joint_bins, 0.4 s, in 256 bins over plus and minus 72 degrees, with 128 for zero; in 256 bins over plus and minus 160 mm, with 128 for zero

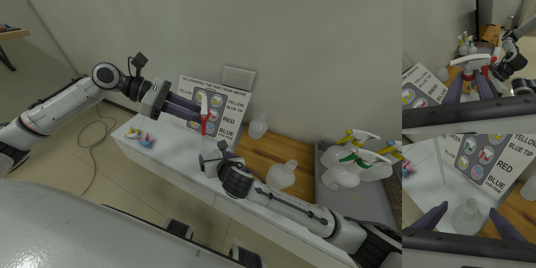R joints 44 17 -80 111 7 -75 60, 465 70 496, 65 34 -68, 46 -89 0, 114. L joints 37 63 -29 117 114 -56 -40, 446 123 725, 24 -87 -43, -96 -27 1, 32. Torso joints 28. Base. Camera 144 25 995, 63 21 -74, 32 -95 0

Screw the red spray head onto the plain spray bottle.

119 132 121 121 104 145 139 228 138 114 119 122 120 124 134 45 128 128 128 128
